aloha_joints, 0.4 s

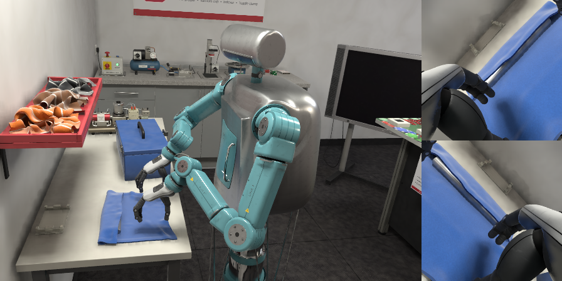R joints 43 40 -77 130 9 -88 77, 372 -121 57, 3 -1 -100, 100 7 3, 71, tips 15 4 124, 21 90 126, 4 90 126. L joints 20 20 -52 124 -5 -92 50, 379 73 56, 3 0 -100, -100 9 -3, 73, tips 15 -3 124, 21 -91 126, 4 -91 125. Torso joints 387. Base. Camera 441 1133 768, -21 -91 -37, -98 20 6
[0.342, 0.354, -0.904, 2.171, -0.080, -1.614, 0.869, 0.76, 0.015, -0.003, 0.124, 0.021, -0.091, 0.126, 0.004, -0.091, 0.125, 0.742, 0.706, -1.338, 2.269, 0.155, -1.542, 1.338, 0.74, 0.015, 0.004, 0.124, 0.021, 0.090, 0.126, 0.004, 0.090, 0.126, 0.387, 0.000, 0.000, 0.000]

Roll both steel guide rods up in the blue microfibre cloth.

[0.449, 0.325, -0.909, 2.047, 0.049, -1.518, 0.776, 0.94, 0.015, 0.006, 0.124, 0.021, -0.099, 0.126, 0.004, -0.099, 0.125, 0.835, 0.662, -1.340, 2.130, 0.272, -1.389, 1.209, 0.94, 0.015, -0.006, 0.124, 0.021, 0.099, 0.126, 0.004, 0.100, 0.126, 0.387, 0.000, 0.000, 0.000]
